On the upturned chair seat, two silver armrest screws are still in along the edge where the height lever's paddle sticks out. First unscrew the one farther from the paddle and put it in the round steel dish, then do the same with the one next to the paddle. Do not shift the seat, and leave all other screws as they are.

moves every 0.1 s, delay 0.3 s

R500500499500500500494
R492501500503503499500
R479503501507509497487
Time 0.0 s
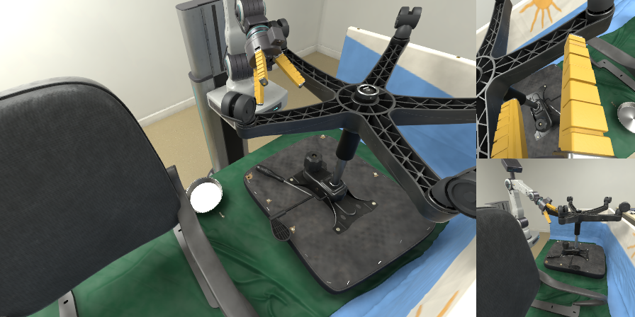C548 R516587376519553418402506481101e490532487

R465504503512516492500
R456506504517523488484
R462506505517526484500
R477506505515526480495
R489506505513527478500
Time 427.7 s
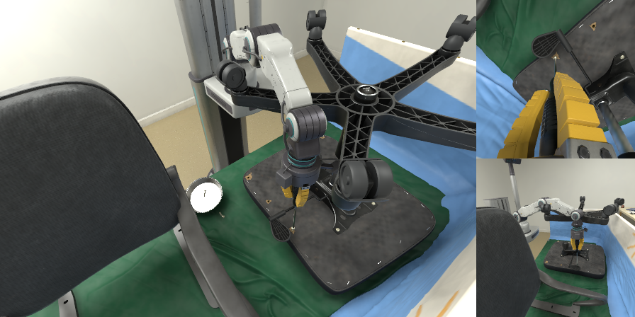C548 R528642335502600493478507597016e511567402

R499503501499443504500
R499503501499443504500
R499503500499444504500
R499503500499444504500
R499503500499443504500
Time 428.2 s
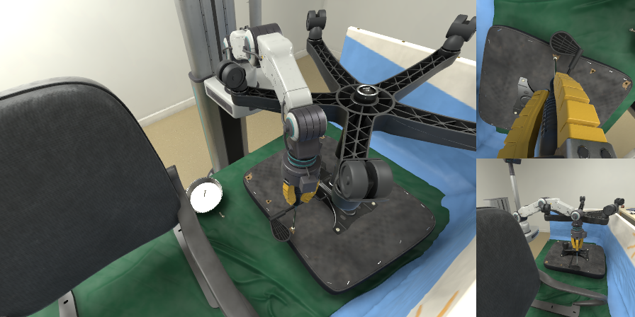C548 R528642335502600493405504530016e511567402

R499503500499443504500
R499503500499444504500
R499503500499444504500
R499503500499443504500
R499503499498443504500
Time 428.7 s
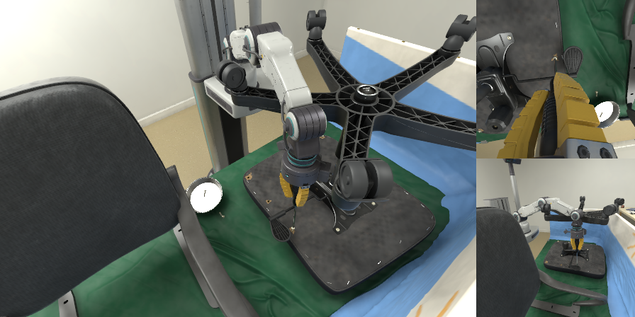C548 R528642335502600493426497433016e511567402

R499503499498443504500
R499503499498444504500
R499503499498444504500
R499503499498443504500
R500503499499443504500
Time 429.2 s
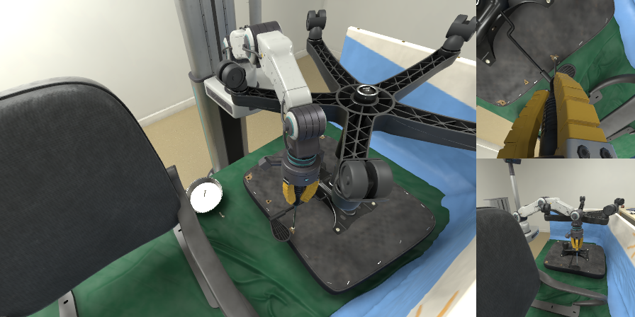C548 R528642335502600493521493403016e511567402

R500503499499444504500
R500503499499447504500
R500503500499466502500
hold
hold
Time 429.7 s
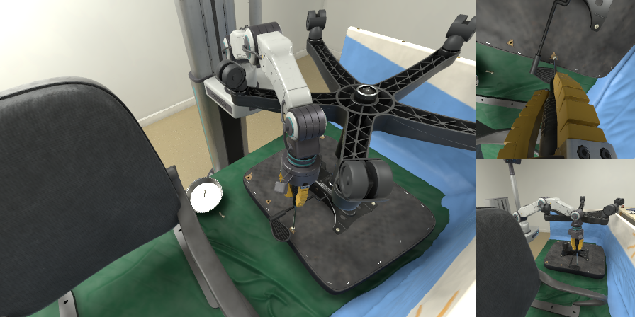C548 R528642335502600493595496469016e511567402

R500503499500499500500
hold
hold
R500499500499505499500
R500495500500513499500
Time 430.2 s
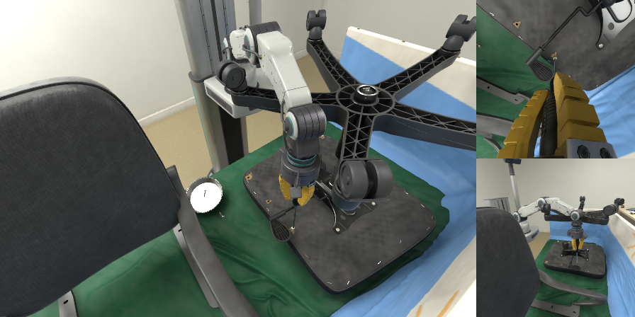C548 R528642335502600493600498498016e511567402

R500494500500530498500
R499496500501546497500
R499499501501553496500
R500500500501554496500
R500499500501554496500
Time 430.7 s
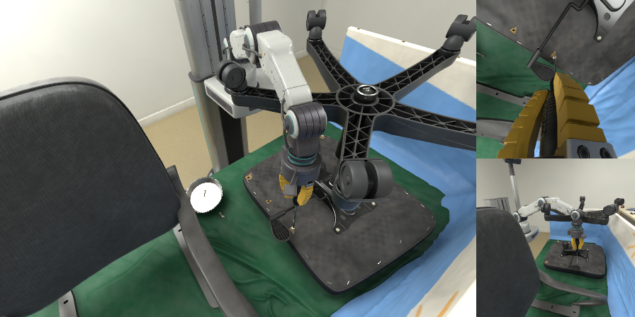C548 R528641335502600493599497483016e511566403

R500499500501554496500
R499499501501554496500
R499499501502554496500
R500500500502554496500
R500500500501554496500
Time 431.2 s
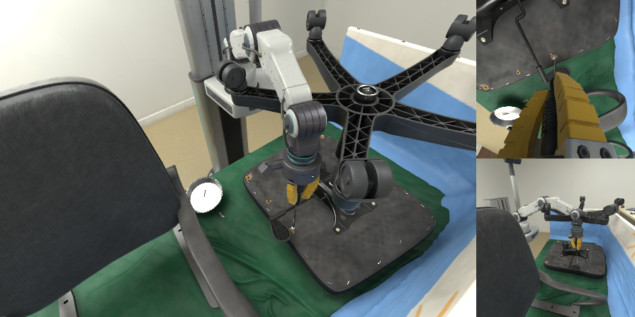C548 R528641335502600493530492405016e511566403

R500500501501554496500
R499499501502554496500
R500500500502554496500
R500499500501555496500
R500499500501555497500
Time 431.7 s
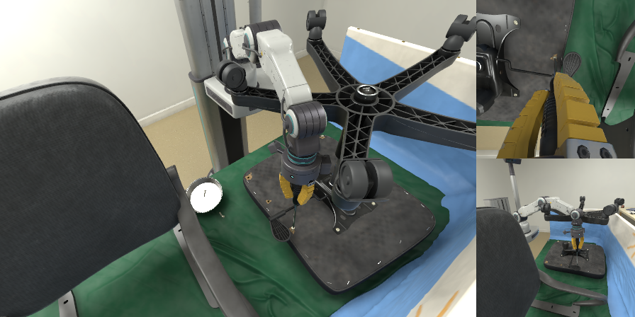C548 R528641335502600493434496425016e511566403

R499499501501554497500
R499500501501554497500
R500499500501554497500
R500499500501554497500
R500499500501554497500
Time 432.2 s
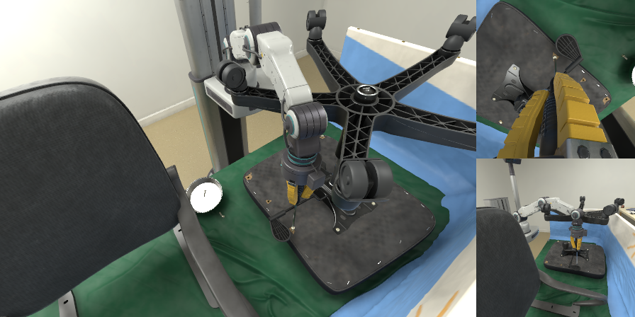C548 R528641335501600494401502517016e511567402

R500499500501555497500
R500500501500555497500
R499500501500554496500
R499499500500550497500
R500499500501532498500
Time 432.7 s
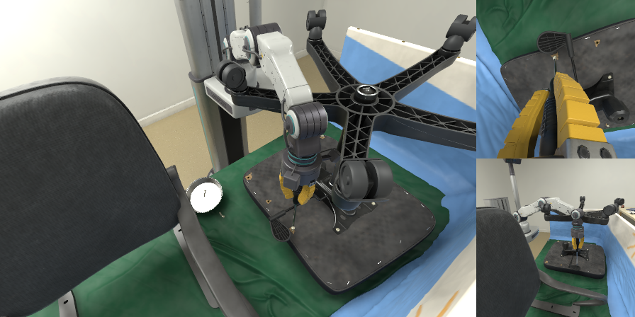C548 R528641335501600494463506593016e511567402

hold
hold
hold
R499499499
R499499499500501500500
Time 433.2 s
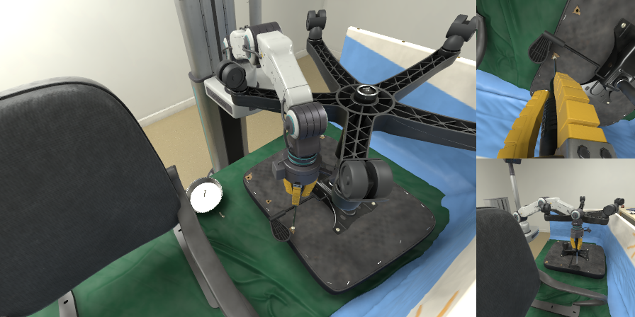C548 R528641335501600494531505595016e511567402

hold
hold
R500501500
R500503500
R500505500
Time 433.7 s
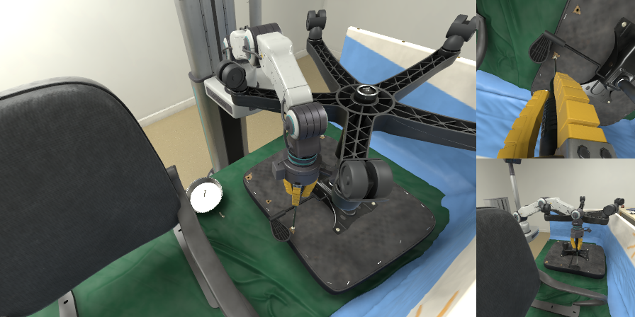C548 R528641335501600494531505595016e511567402

R500506501499496500500
R500504500499477501500
R500503500499456503500
R500503499499446504500
R500503500499444504500
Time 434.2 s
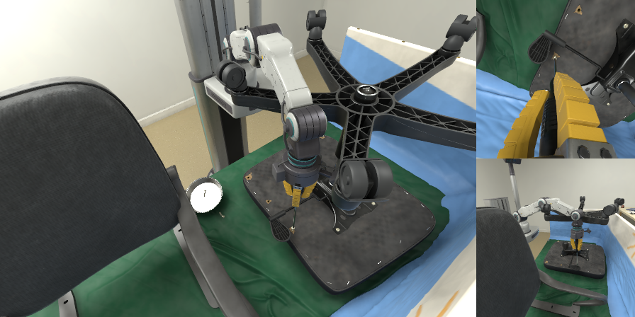C548 R528642335502600494529506595016e511568402

R499503500499443504500
R499503500499443504500
R499503500499444504500
R499503500499444504500
R499503500499443504500
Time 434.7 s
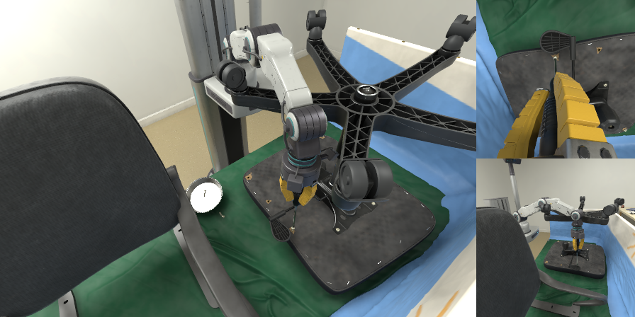C548 R528642335502600494432506573016e511568402

R499503499499443504500
R499503499499444504500
R499503499499444504500
R499503499498443504500
R499503499498443503500
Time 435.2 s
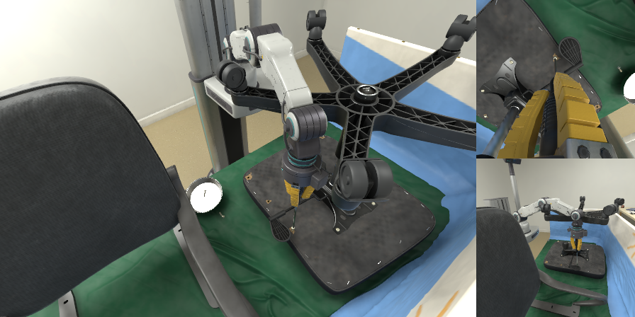C548 R528642335502600494402500479016e511568402

R499503499498443504500
R499503499498443504500
R499503499498444504500
R499503499498444504500
R500503499498443504500
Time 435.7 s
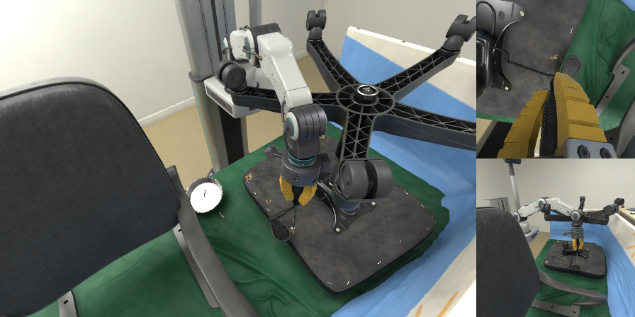C548 R528642335502600493469494405016e511567402

R500503498498443504500
R500503498498443504500
R500504499498444504500
R500504499498444504500
R500504499498447503500
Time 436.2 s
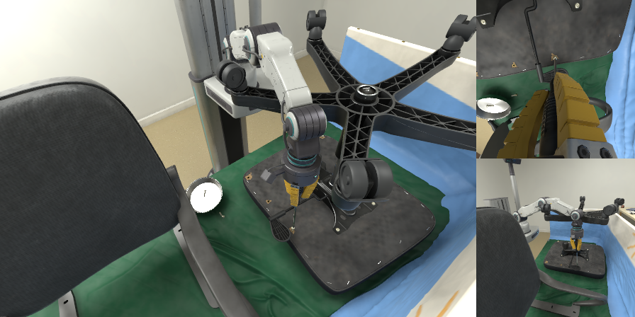C548 R528642335502600493567494426016e511567402

R500504499499466502500
R500504499499487501500
hold
hold
R500499499500505500500
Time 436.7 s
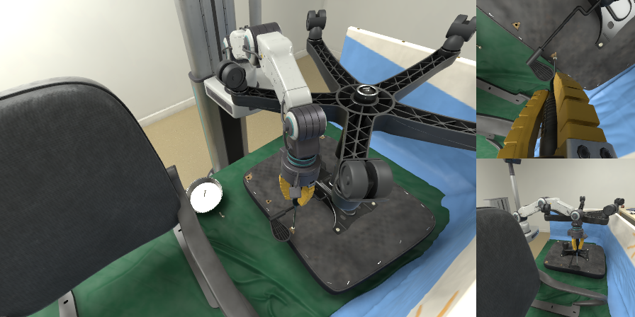C548 R528642335502600493600498497016e511567402

R500495499500513499500
R500494500500530498500
R500496500500546497500
R500499500500553496500
R499499500501554496500
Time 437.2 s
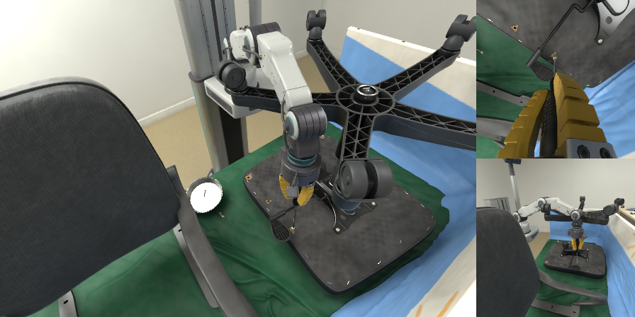C548 R528641335502600493598497483016e511567402

R499499501501554496500
R500500501501554496500
R500499500502554496500
R500499500502554496500
R499500500502554496500
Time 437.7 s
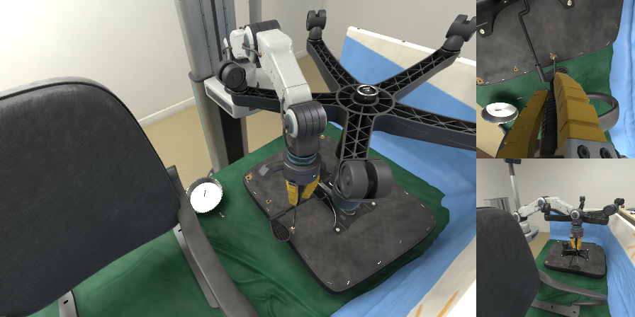C548 R528641335502600492539492408016e511566403

R500499500501554496500
R500499501501554496500
R500499501501554496500
R499500500502554496500
R499500500502554497500
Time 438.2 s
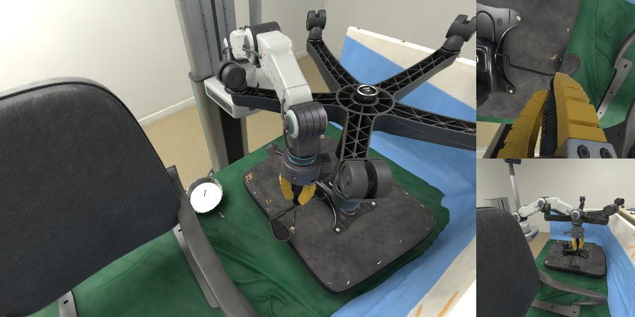C548 R528641335502600493442495418016e511567402

R500500500501555497500
R500499501501555497500
R500499501501554497500
R500500500501554497500
R500500500501554497500
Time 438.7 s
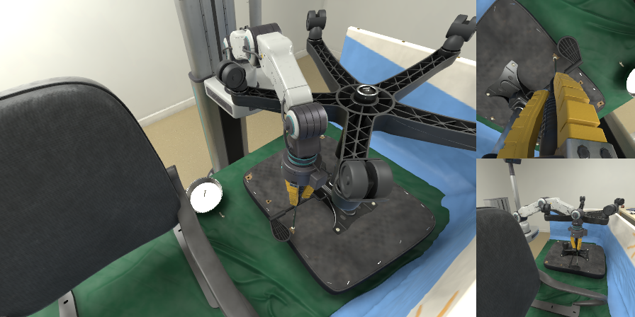C548 R528641335501600494400502507016e511567402

R499499501501554497500
R499499501500555497500
R500499500500555497500
R500499500501554497500
R500500500501550497500
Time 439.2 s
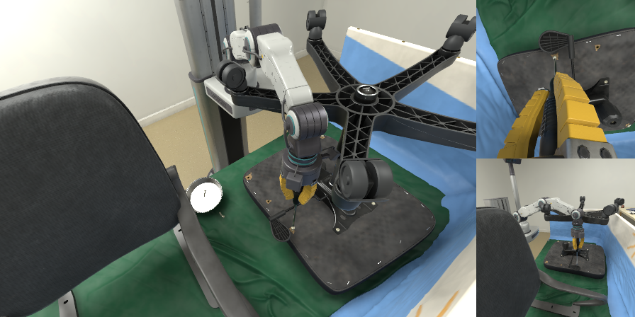C548 R528641335501600494453506588016e511568402

R499500500500532498500
hold
hold
R500499501500500500500
hold
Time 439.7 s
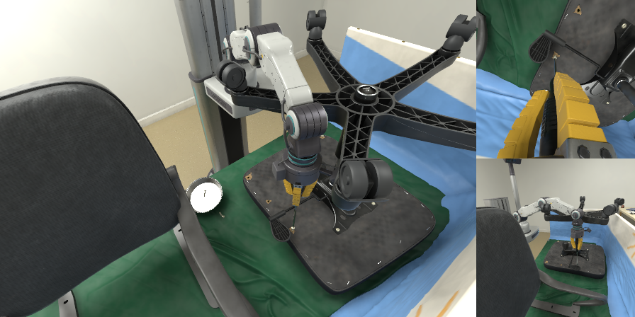C548 R528641335502600494531506595016e511567402

hold
R500501500
R500502500
R501504500
R500505500500496500500
R500504500500477501500
R500502501499457503500
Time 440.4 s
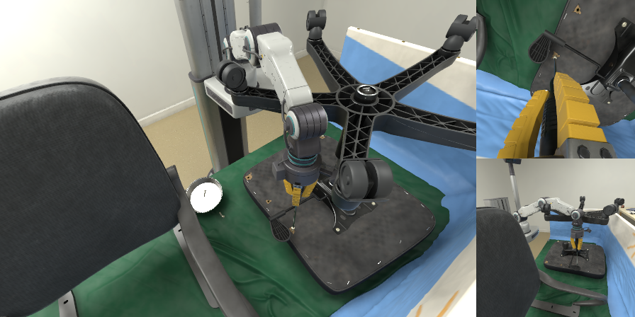C548 R528641335502600494531506595016e511567402

R500502501499447503500
R500502500499444503500
R500502500500443504500
R500503500499443503500
R500503500499444503500
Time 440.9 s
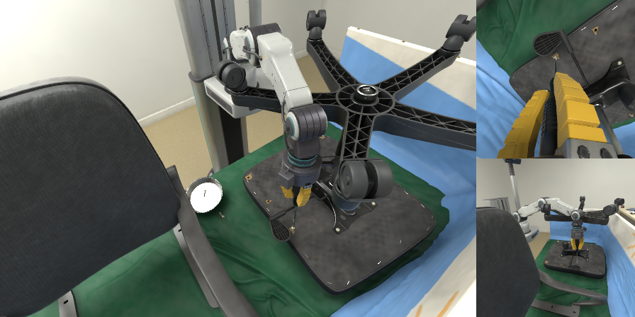C548 R528642335502600494468507595016e511567402

R500503500499444503500
R500503500499443503500
R500503500499443503500
R500503500499444503500
R500503500498444503500
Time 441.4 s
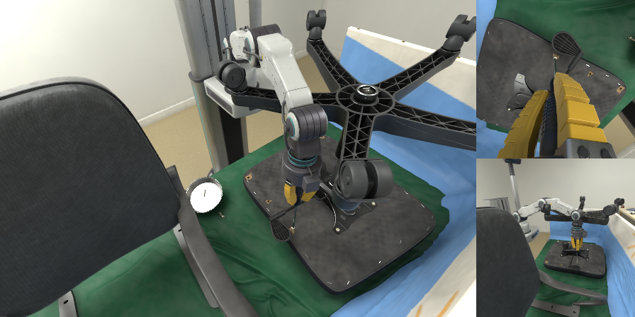C548 R528642335501600494402503520016e511568402

R500503500498443503500
R500503499498443503500
R501503499498444503500
R501503499498444503500
R501503499498443503500
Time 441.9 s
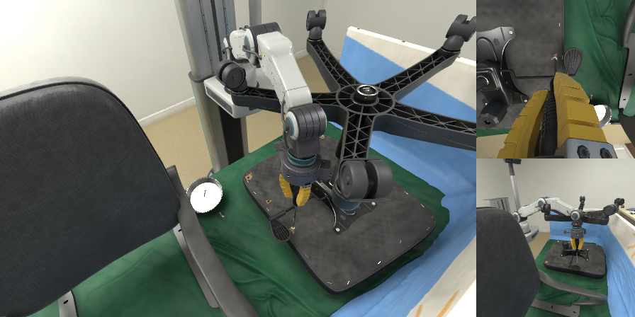C548 R528642335502600493434496425016e511567402

R501503499498443504500
R501503499498444503500
R501503499498444503500
R501503499498443504500
R501503499498443504500
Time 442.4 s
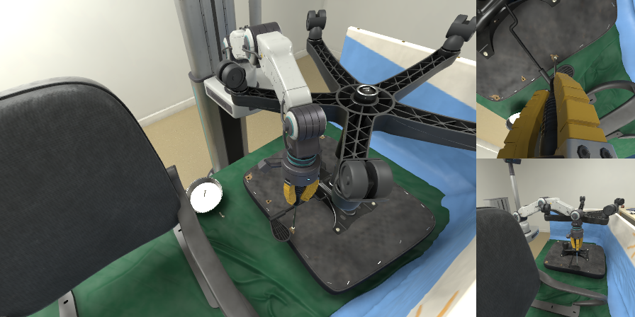C548 R528642335502600493531493405016e511567402

R501503499498444504500
R501503499499448503500
R501503499499467502500
R501503500499487501500
hold
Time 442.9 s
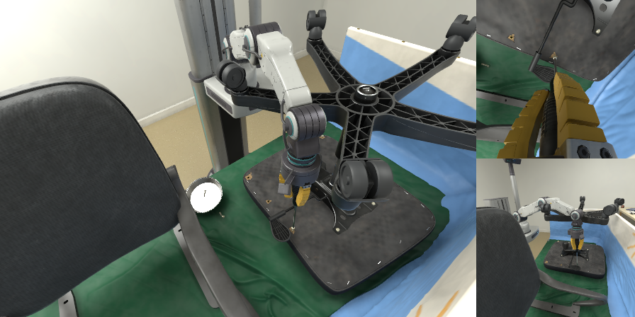C548 R528642335502600493598497478016e511567402

hold
R501498500500505499500
R501494500500513499500
R501494500500530498500
R500496500500546496500
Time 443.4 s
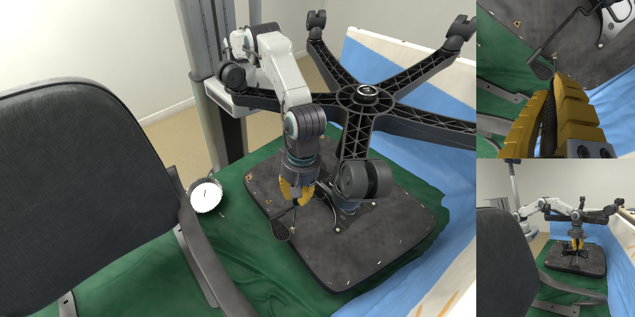C548 R528642335502600493600498497016e511567402

R499499501501553496500
R499499501501554496500
R500500500501554496500
R500500500502554496500
R500500500502554496500
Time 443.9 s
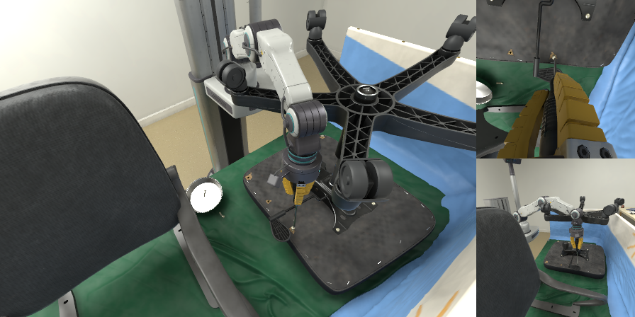C548 R528640335502600492573493432016e511565403

R500499501501554496500
R499499501501554496500
R499499501502554496500
R500500500502555496500
R500500500502555496500
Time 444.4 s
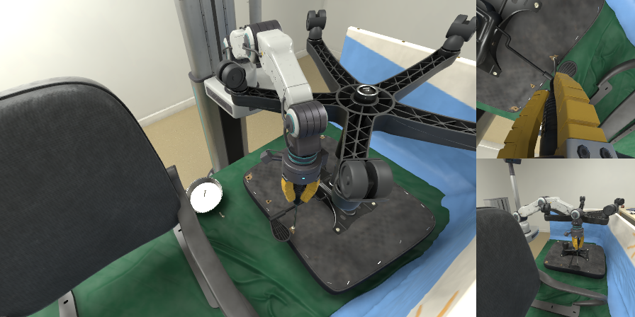C548 R528640335502600493480493402016e511566403

R500499500501554496500
R500499500501554497500
R500499500501554497500
R499500500501554497500
R499500501501554497500
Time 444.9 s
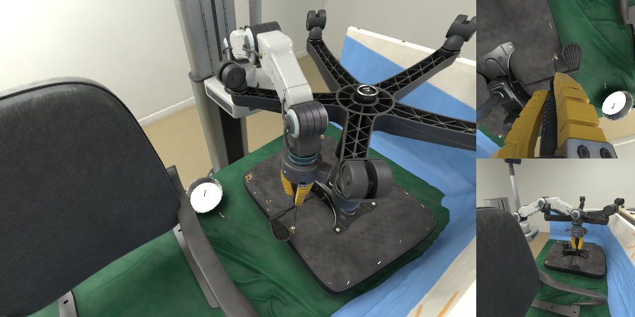C548 R528640335502600493406499466016e511567402

R499499501501555497500
R500499501501555497500
R500499500501554497500
R500500500501554497500
R500500500500554497500
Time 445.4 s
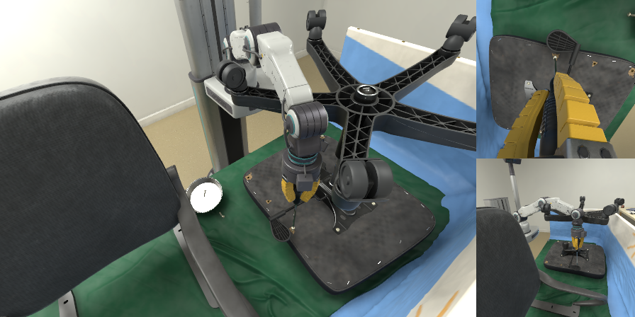C548 R528640335501600494422505563016e511567402

R500499500500554497500
R500499501500551497500
R499499501500532498500
R499499500500511499500
hold
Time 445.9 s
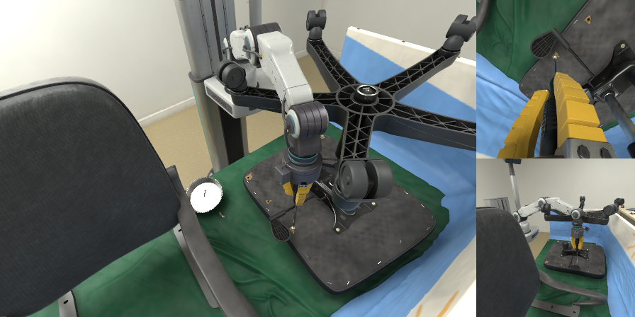C548 R528640335502600494503506600016e511567402

R500500500500500500500
hold
R500501501
R499503500
R499504500
R500505500500497500500
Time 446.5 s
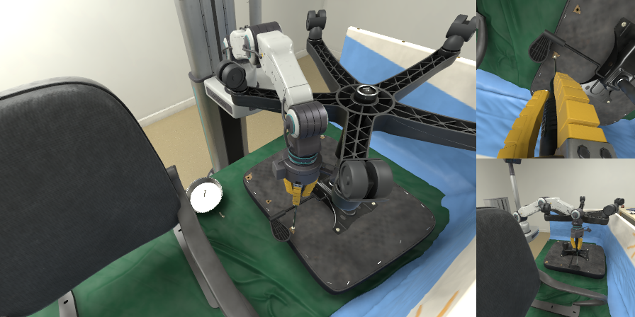C548 R528640335502600494531506595016e511567402

R500504500500477502500
R500503500499456503500
R500503500499446503500
R500503500499444504500
R500503500499444504500
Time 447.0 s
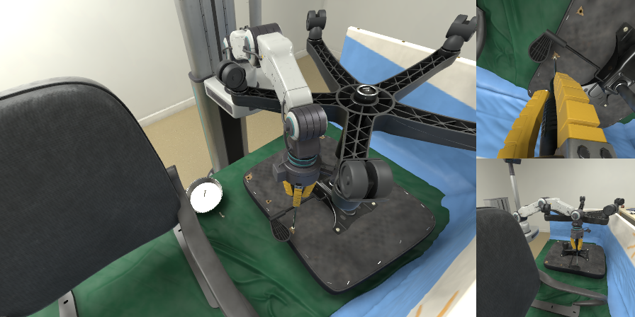C548 R528642335502600494517506598016e511568402

R500503500499444504500
R500503500499443504500
R499503500499443504500
R499503500499444504500
R499503500499444504500
